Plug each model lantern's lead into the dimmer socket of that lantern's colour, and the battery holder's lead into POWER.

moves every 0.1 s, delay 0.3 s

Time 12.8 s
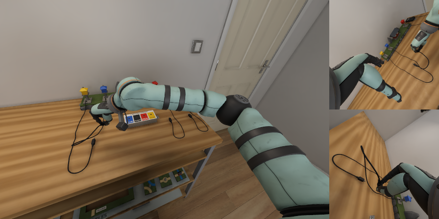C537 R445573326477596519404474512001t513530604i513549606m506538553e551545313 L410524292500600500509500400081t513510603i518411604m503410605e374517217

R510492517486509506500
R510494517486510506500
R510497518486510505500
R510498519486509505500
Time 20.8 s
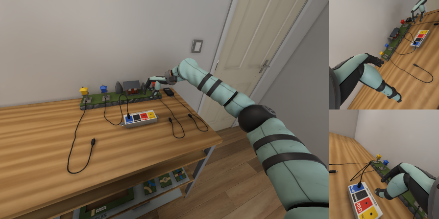C537 R486563364459589481420474554012t513522604i513557606m506536562e574552310 L410524292500600500509500400081t513510603i518411604m503410605e374517217

R529501502515490496500
R530502502514490495500
R530502502514490495500
R529502502514490495500
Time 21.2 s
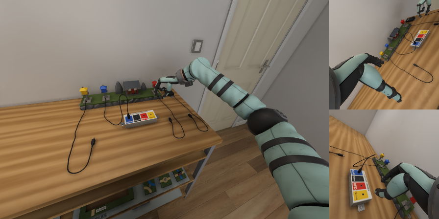C537 R498564365466594495412470537012t513522604i513557606m506536562e579553309 L410524292500600500509500400081t513510603i518411604m503410605e374517217

R529501502514490495500
R530502502514490495500e514500493
R530503502514490495500
R530503502515490495500
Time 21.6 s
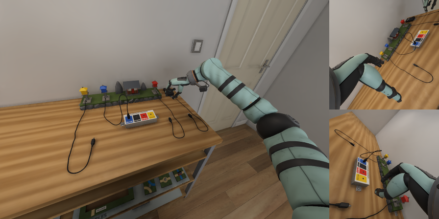C537 R511566367473596511406471516012t513522604i513557606m506536562e586555306 L410524292500600500509500400081t513510603i518411604m503410605e374517217

R530507502515490495500
R530510502514490496500
R529515502514490496500
R526521502515490495500
